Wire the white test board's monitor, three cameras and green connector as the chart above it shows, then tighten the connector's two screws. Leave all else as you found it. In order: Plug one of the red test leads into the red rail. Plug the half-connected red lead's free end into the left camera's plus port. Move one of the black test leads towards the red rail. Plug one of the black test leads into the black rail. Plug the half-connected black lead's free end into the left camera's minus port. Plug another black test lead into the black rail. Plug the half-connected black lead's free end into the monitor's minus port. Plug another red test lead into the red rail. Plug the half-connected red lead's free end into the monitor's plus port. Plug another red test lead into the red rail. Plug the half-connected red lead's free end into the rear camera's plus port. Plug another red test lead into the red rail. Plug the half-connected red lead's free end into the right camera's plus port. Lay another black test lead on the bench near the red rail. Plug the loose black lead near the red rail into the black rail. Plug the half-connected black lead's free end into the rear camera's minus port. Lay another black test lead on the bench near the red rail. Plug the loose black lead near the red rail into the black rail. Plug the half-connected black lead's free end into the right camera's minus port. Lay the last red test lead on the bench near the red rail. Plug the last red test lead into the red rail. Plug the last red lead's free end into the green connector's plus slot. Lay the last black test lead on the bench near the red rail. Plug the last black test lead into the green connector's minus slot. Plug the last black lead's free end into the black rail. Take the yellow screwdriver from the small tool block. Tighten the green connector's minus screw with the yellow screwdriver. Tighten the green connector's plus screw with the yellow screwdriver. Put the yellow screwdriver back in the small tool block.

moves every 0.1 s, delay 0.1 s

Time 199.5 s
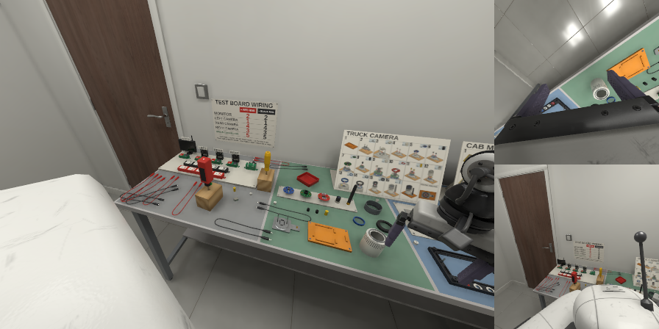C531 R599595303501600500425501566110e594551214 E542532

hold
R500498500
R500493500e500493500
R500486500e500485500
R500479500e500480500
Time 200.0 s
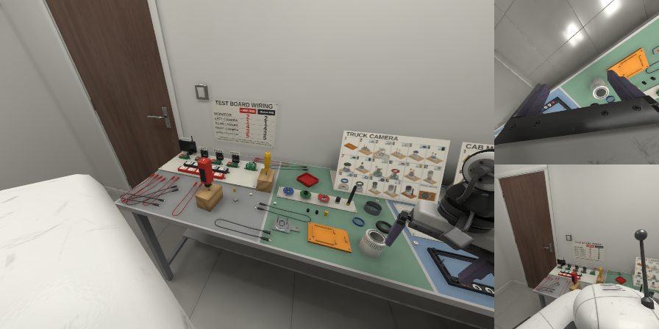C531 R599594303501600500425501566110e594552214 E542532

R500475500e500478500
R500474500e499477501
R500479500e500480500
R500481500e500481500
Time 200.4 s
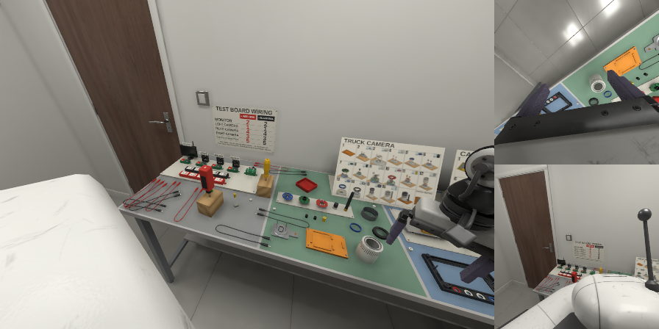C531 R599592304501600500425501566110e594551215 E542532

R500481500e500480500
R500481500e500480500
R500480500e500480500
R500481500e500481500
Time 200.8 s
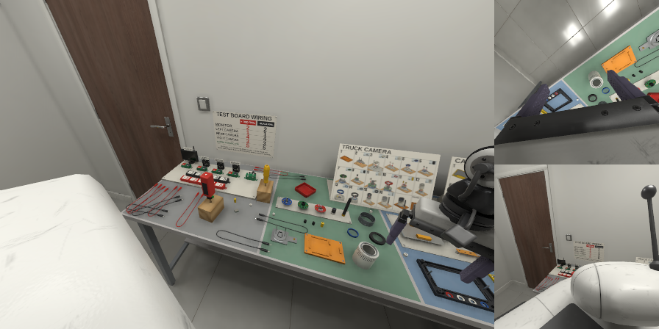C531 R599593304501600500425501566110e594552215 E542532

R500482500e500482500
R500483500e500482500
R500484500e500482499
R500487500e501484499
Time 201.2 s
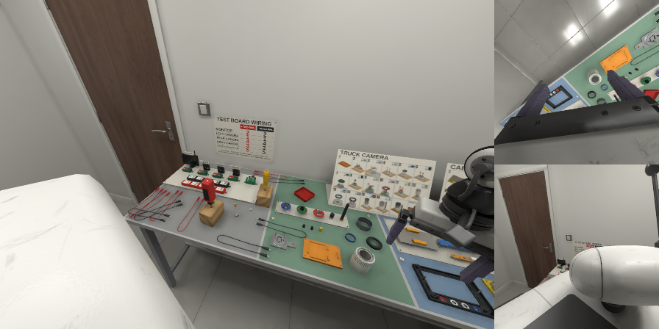C531 R599593304501600500425501566110e594552215 E542532

Re501491499
R500499500
hold
hold
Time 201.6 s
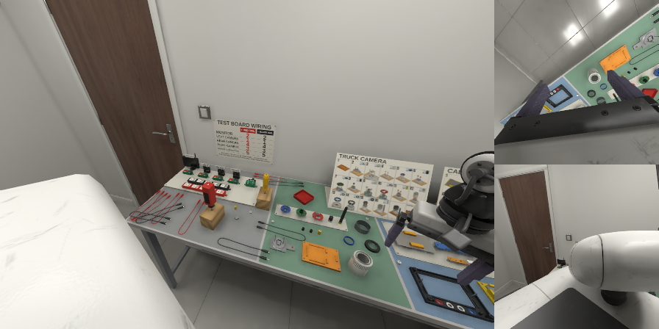C531 R599595303501600500425501566110e594551214 E542532

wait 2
B500501501
B501505503
B501509505
B501513507
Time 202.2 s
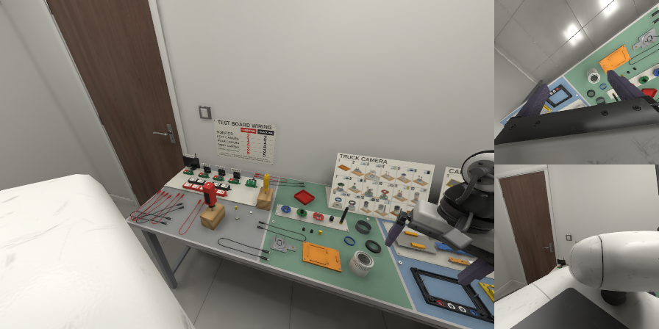C531 R599595304501600500425501566110e593551215 E542532

B501516509
B502520511
B503523513
B503526515
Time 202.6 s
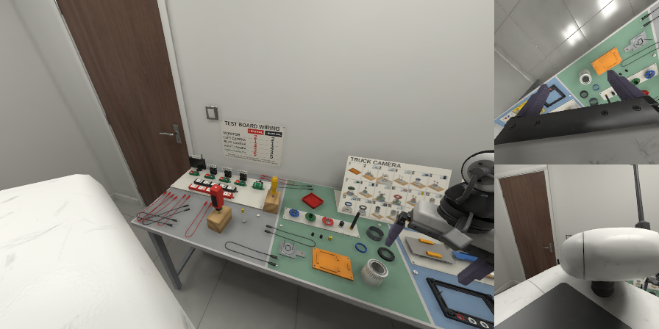C531 R599595304501600500425501566110e593551216 E542532

B503530516
B503533518
B503535519
B503537521
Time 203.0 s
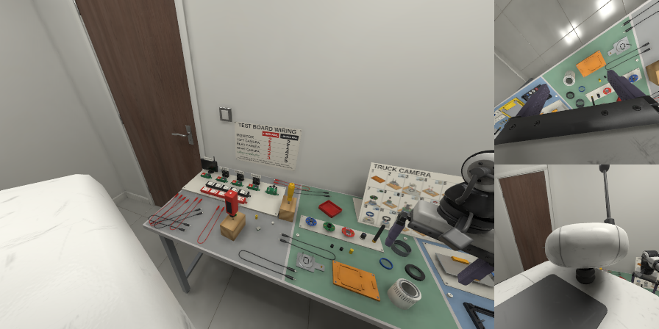C531 R599595304501600500425501566110e594551215 E542532

B504539522
B504541523
B504542524
B504543524
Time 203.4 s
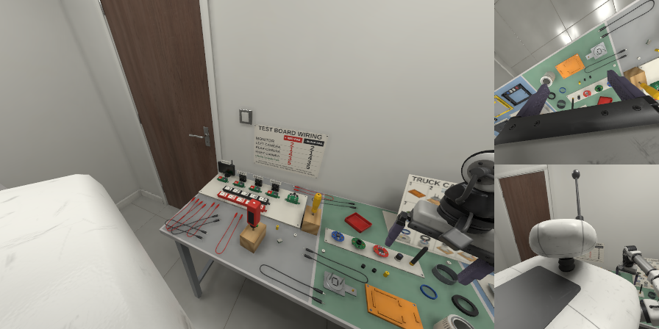C531 R599595303501600500425501566110e594551214 E542532

B504544524
B504544525
B504544525
B504544524
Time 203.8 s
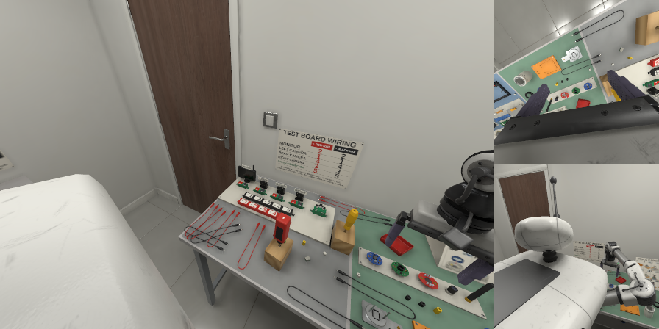C531 R599595303501600500425501566110e592551217 E542532

B504543524
B503542524
B503540523
B504539522
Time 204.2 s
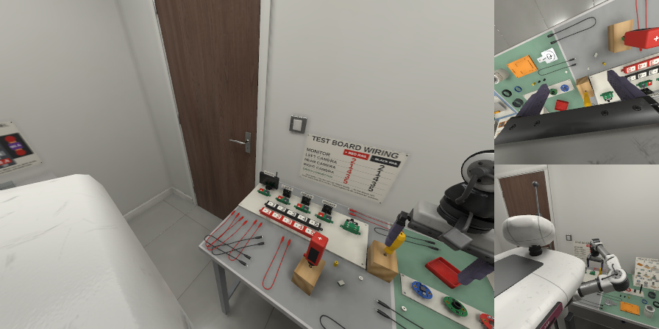C531 R599595303501600500425501566110e594551214 E542532

B504537520
B503535519
B503532518
B503529517
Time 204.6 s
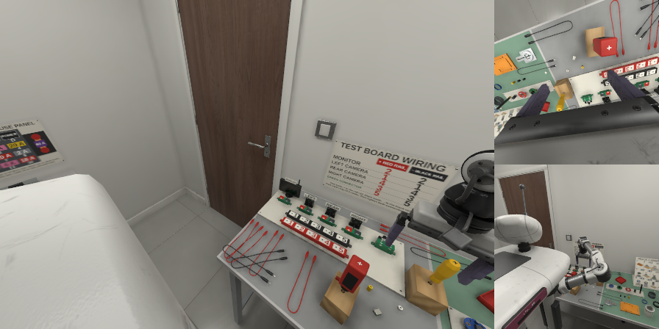C532 R599595303501600500425501566110e594551214 E542532

B503526515
B502523513
B502519510
B501515508
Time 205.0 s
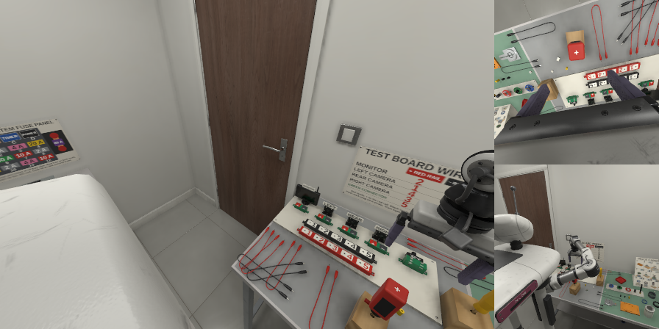C531 R599595303501600500425501566110e594551214 E542532

B501512507
B501508505
B501504502
hold
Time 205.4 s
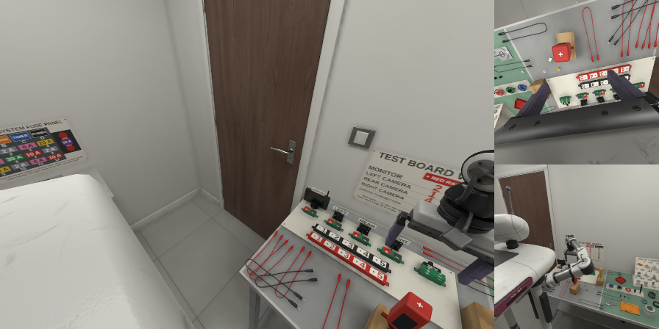C531 R599594303501600500425501566110e594551214 E542532

hold
hold
hold
E498501
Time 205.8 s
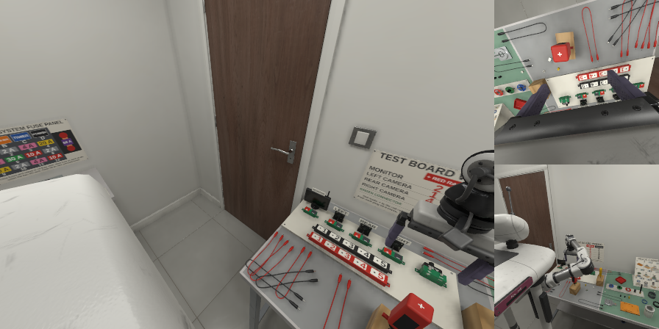C531 R599595303501600500425501566110e594551214 E542532

E483507
E455517
E421531
E391542
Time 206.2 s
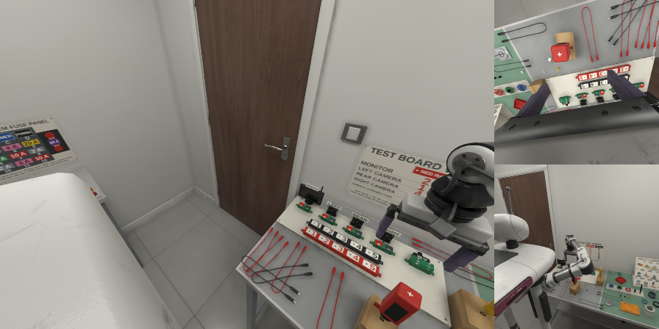C533 R594594310501600500421501561110e595551221 E538533

E372550
E368552
E378548
E403538
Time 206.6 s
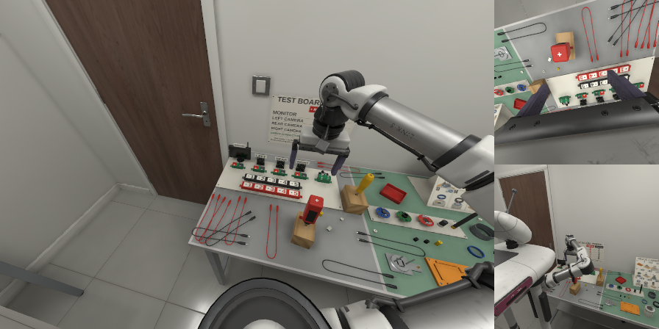C544 R543590346501600501401501515110e587547268 E509544

E438524
hold
hold
hold
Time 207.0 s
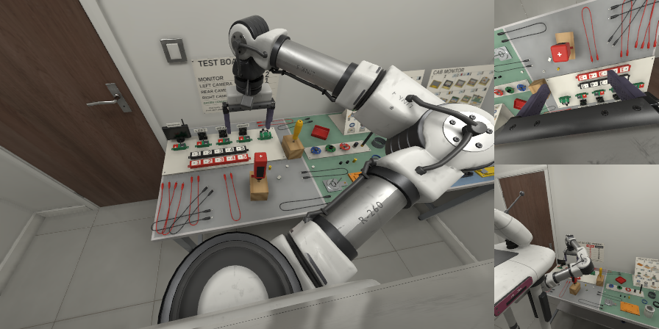C552 R503588354501600501402501481110e570544296 E489552

hold
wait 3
R498499500499500501500
R493496500498501503500
R484492500495503507500
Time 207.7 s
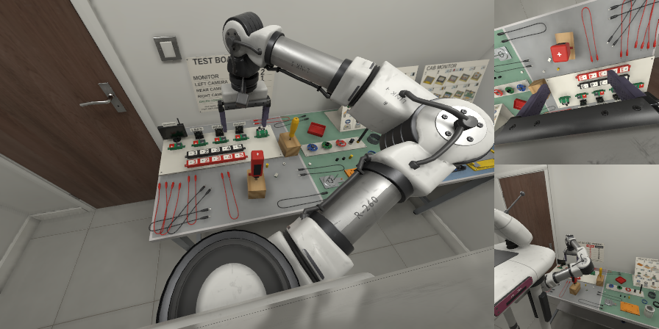C552 R501587354500600500402500480110e569544297 E489552

R475486499491505511500
R466479498487505514500
R459471497483505517500
R453463496480505520500
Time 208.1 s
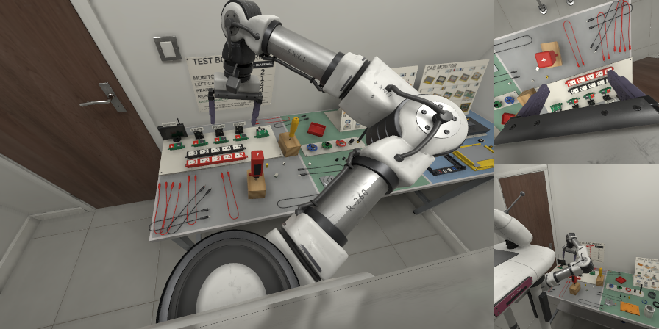C552 R490581354485598488402483487110e565546303 E489552

R451454494476505522500
R452444493473503523500
R455437494471501524500e469508529
R461432496469498524500e466508528
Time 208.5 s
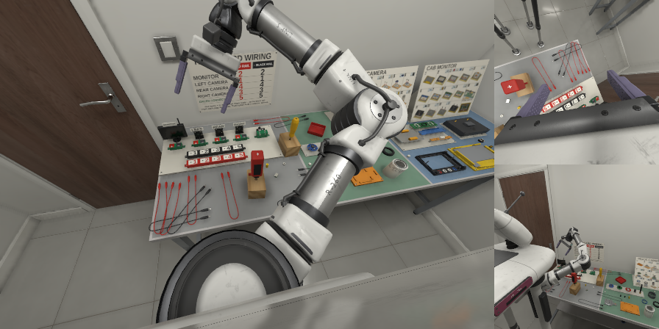C552 R469561352454579459413452506110e555550316 E489552

R470429499468496523500e464510527
R480430503468493522500e463512525
R489434507469491521500e463512522
R496441511472490520500e465512518
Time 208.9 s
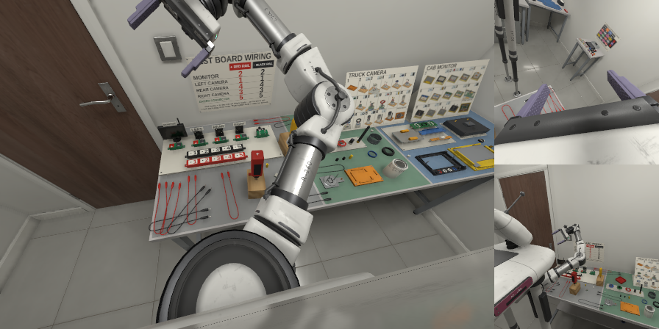C552 R456531351438533429432433529110e539554327 E489552

R502451513475490517500e468511515
R506461514479490515500e472509512
R507471515483492512500e477509508
R506480512487494509500e483505507
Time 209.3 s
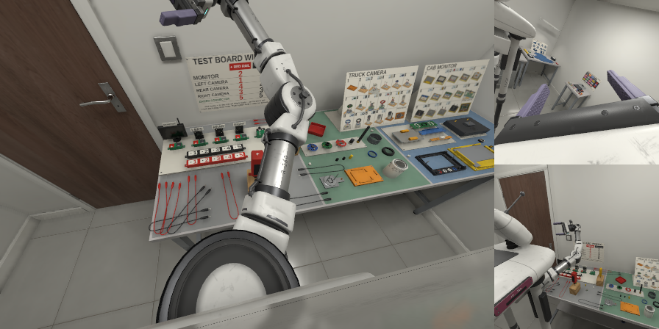C552 R455509356446488416444431546110e525557334 E489552

R505488508492495506500
R503494504496497503500
hold
hold
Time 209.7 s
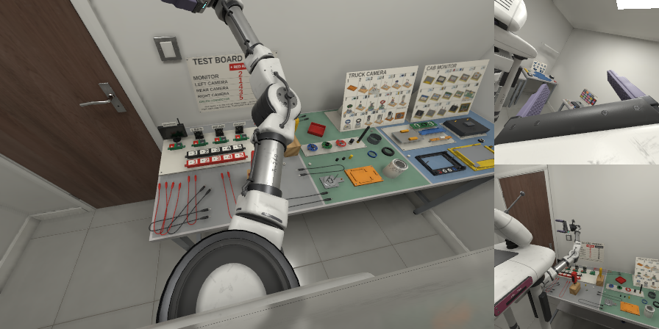C552 R458503360454472415447433551110e519559336 E489552

hold
R499500500
R498498498
R496494496499499500500
R494490493499498500500e494500502
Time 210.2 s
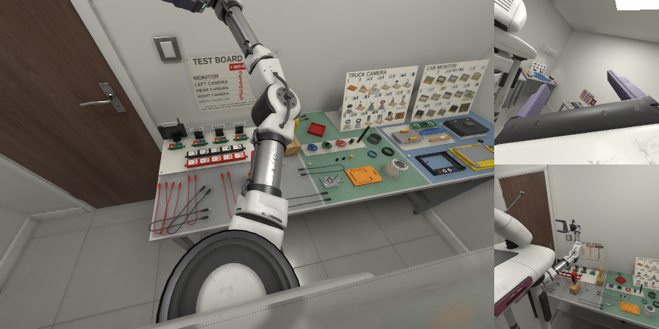C552 R457502360454472416447433551110e519559336 E489552

R491487490499496499500e488501503
R489483488499495499500e485501502
R489479485499495499500e483500503
R490475482498494499500e482501503
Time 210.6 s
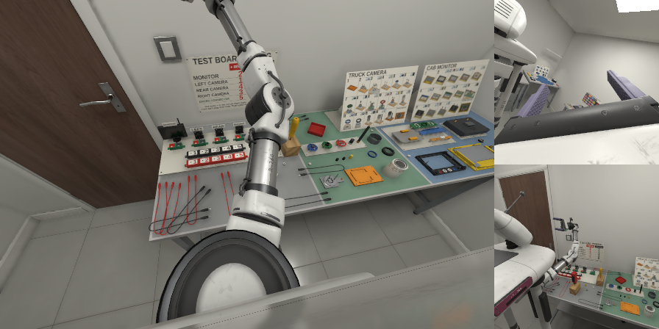C552 R453497356459471414443434550110e514559337 E489552

R490472481497493499500e478501503
R492470480497492499500e475501502
R495469480496492500500e474502502
R498467480495492500500e473503501
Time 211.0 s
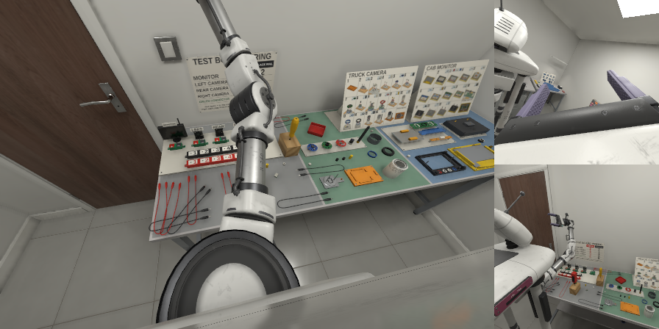C552 R449485347467468411437437545110e505559338 E489552

R503466482494491500500e471502500
R507467484493490500500e469503499
R511468488491489500500e468504499
R515470493490488500500e468506497
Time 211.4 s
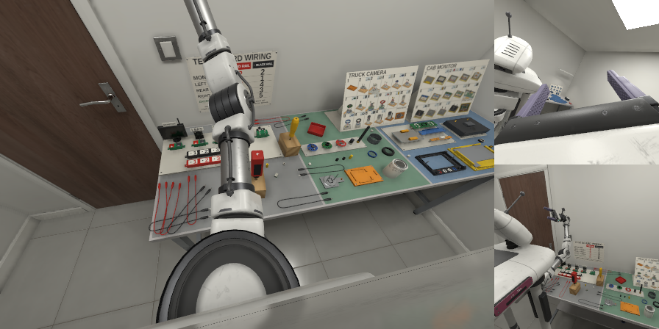C552 R450470339479461410431441542110e492559338 E489552

R519473500489488500500e467507495
R522477507488487500500e467506494
R523481513487485501500e466506492
R524487519486484501500e466509491
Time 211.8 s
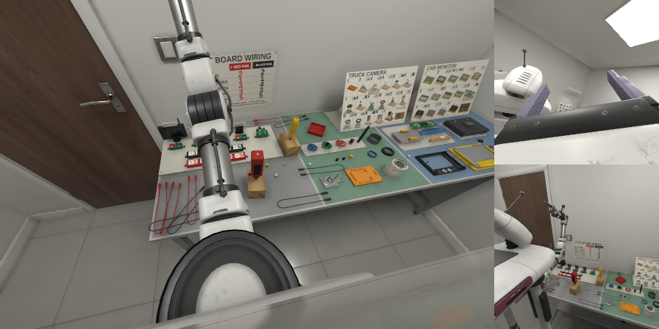C552 R458457338495446416424447538110e478562336 E489552

R523493526485484500500e467509491
R520499533485483500500e469508490
R517505537485482500500e469509488
R514510540485482500500e470509487
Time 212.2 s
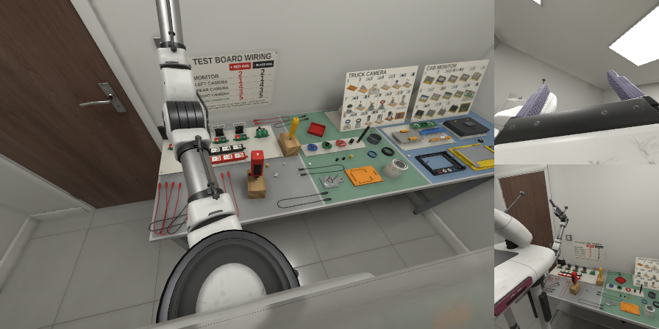C552 R468453349515429431416454529110e464565332 E489552

R510515543486482501500e474508487
R505520543487482501500e475506487
R501523542487483501500e476508486
R498524540488484501500e479507486
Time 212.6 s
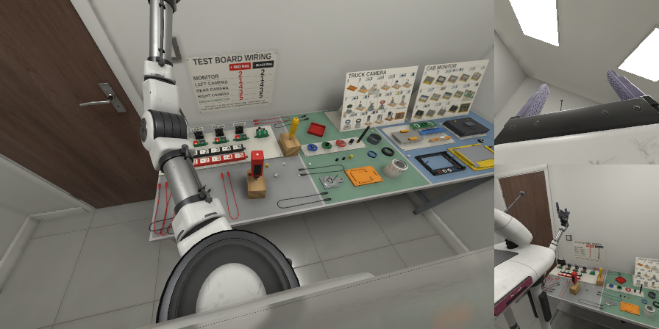C552 R473461370532416457410459512110e450569325 E489552

R496525536489485501500e481508487
R494525532490486501500e483507489
R493523527492488501500e486505490
R493520522493490501500e488505491
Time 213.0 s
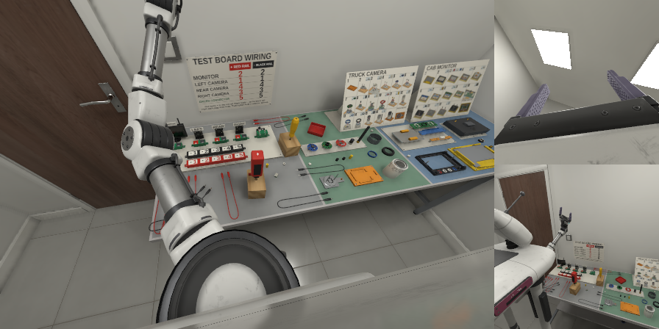C552 R471470384540411477409459500110e444572321 E489552

R495516517495493501500e492503493
R496511511496495501500e494502496
R498506506e497502497
Re499500499
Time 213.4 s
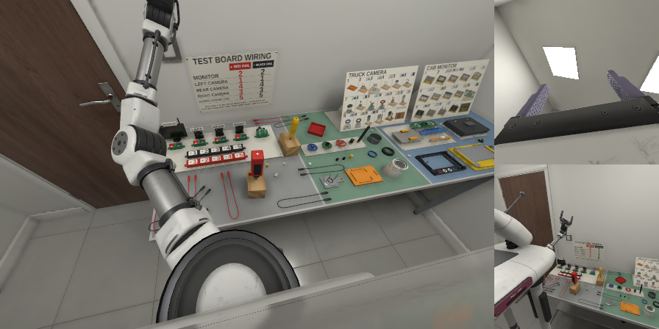C552 R468477391543410489410458493110e441573318 E489552

hold
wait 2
R500499501500499500500
R502499503499497500500
R505499505497495501500
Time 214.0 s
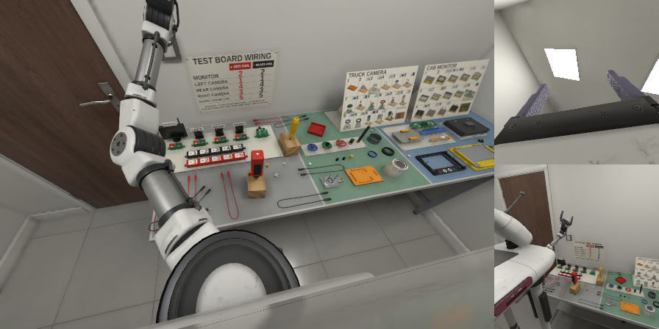C552 R468478392543410490410458492110e440573318 E489552

R507499508495493502500e492497493
R510500511494490502500e491496493
R512502513494487503500e490498490
R514506516492485505500e489500490
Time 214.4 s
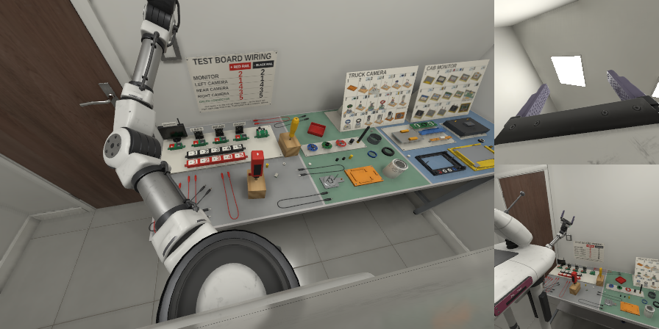C552 R472478396546411500412455485110e438573316 E489552

R516509518490483506500e487501487
R518515521489481508500e486499485
R519522522489479511500e485496483
R519531523488478514500e485499482
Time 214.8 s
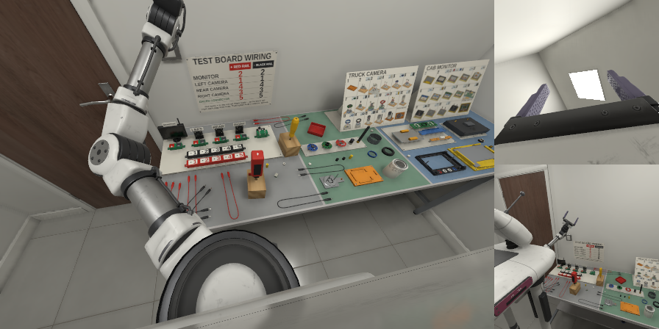C552 R479482404550417525422444471110e433572310 E489552

R518541523486477517500e484500480
R517550521485477520500e483497477
R515560517485477524500e483496475
R512570513485478527500e484496475
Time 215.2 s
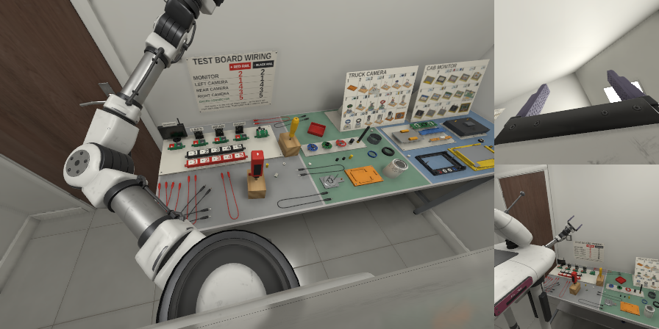C552 R487499413554439558451421463110e426572302 E489552

R507579507484479529500e485495475
R503586499483481532500e485495473
R497590491482483534500e487494474
R493593482480487535500e488491473
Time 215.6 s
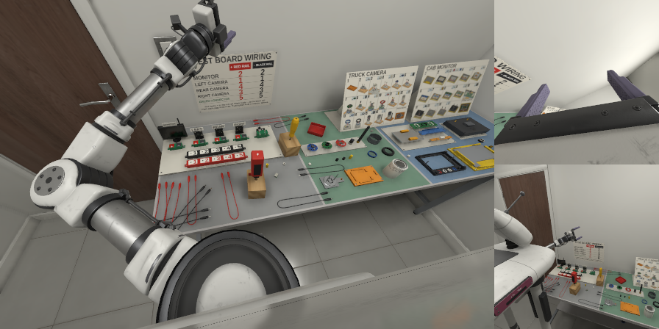C552 R490533416549479585501403476110e419572291 E489552

R488592473480490536500e489491473
R485589464480493536500e490494474
R483584456480495534500e492495476
R480577450480497533500e493493476
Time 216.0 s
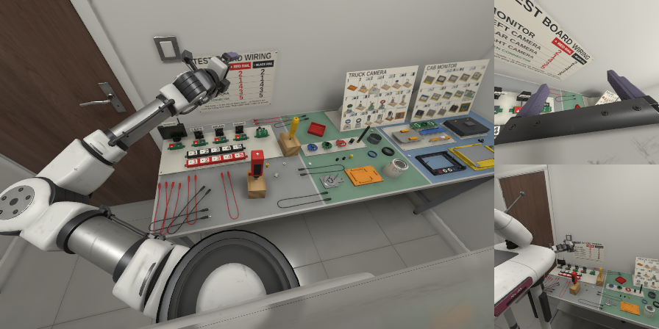C552 R486573405532528591554416507110e414571280 E489552

R479568447479500531500e494493478
R479559446480502528500e496496481
R480551446481503525500e497497483
R482542449482503522500e497496485
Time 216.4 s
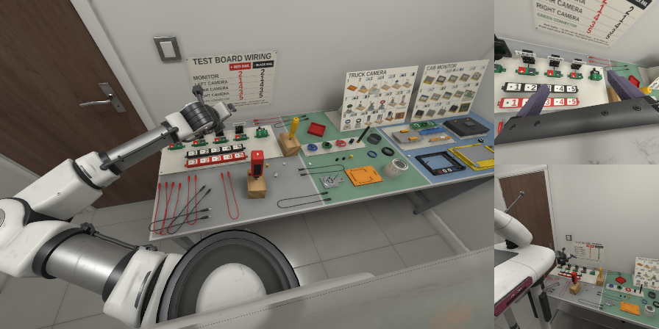C552 R476607379506566575587460528110e411570267 E489552

R484533454484504518500e498496486
R486526460486503515500e498498489
R489519467489503512500e500498493
R492513475491502509500e499499495
